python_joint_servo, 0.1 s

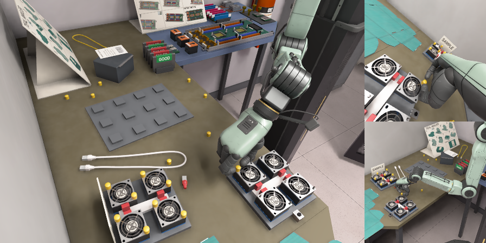R joints -30 -3 113 -21 -79 34, 505 187 50, 0 0 -100, 100 -9 0, 8, tips 22 37 128, 24 75 131, 8 53 83, -13 49 75. Torso joints 745. Base. Camera 889 398 594, -48 -55 -69, -79 61 5
arm.servo_j([-0.532, -0.053, 1.964, -0.361, -1.376, 0.593])
arm.gripper.move(0.008)
arm.move_thumb(0.022, 0.037, 0.128)
arm.move_index(0.024, 0.075, 0.131)
arm.move_middle(0.008, 0.053, 0.083)
arm.move_ring(-0.013, 0.049, 0.075)
torso.move(0.745)
base.move(0.000, 0.000, 0.000)

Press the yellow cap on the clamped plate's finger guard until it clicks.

arm.servo_j([-0.532, -0.050, 1.975, -0.360, -1.389, 0.588])
arm.gripper.move(0.009)
arm.move_thumb(0.023, 0.036, 0.128)
arm.move_index(0.024, 0.076, 0.131)
arm.move_middle(0.008, 0.053, 0.089)
arm.move_ring(-0.014, 0.048, 0.079)
